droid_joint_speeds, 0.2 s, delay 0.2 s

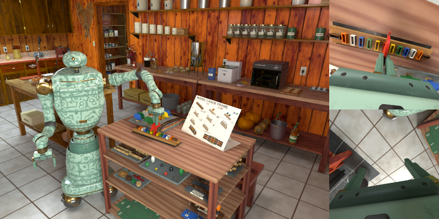R joints 6 -2 11 106 136 124 125, 372 -295 617, 0 0 -100, 0 100 0, 110. L joints -49 136 31 66 -76 80 -78, 588 454 909, 0 0 -100, -86 -52 0, 6. Torso joints 241. Base. Camera 2040 -100 1569, -87 37 -34, 39 92 0

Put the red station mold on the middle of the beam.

[0.00, 0.00, 0.00, 0.00, 0.00, 0.00, 0.00, 0.00, -0.04, -0.01, 0.00, 0.02, 0.00, -0.06, 0.03, 1.00, 0.000, 0.000, 0.000, 0.00]
